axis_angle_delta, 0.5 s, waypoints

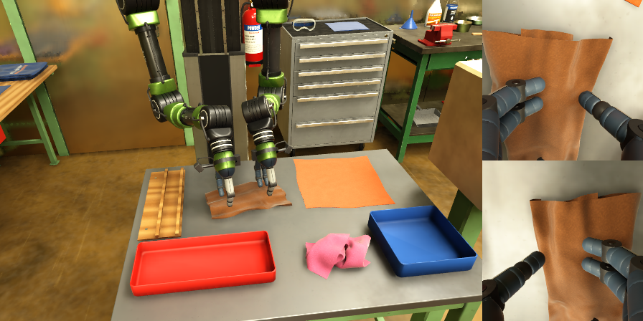R 523 74 899, 6 2 -100, -95 -30 -7, 38, tips 0 -27 145, 12 29 147, -12 28 146. L 478 193 899, 7 2 -100, 95 31 7, 36, tips 0 26 145, 12 -26 146, -12 -28 146. Base. Camera 1353 162 1560, -84 -4 -54, -3 100 -4

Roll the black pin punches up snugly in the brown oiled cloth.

right position: 0.3 0.0 -1.1; rotation: 0.33 -0.94 -0.01 4.4; gripper: 2.5; thumb: 0.0 0.9 -0.1; index: 0.0 -0.8 -0.1; middle: 0.0 -0.7 -0.1
left position: 0.3 0.0 -1.1; rotation: 0.31 -0.95 0.00 4.3; gripper: 2.4; thumb: 0.0 -0.7 0.0; index: 0.0 0.7 0.0; middle: 0.0 0.8 0.0
base: 0.0 0.0 0.0
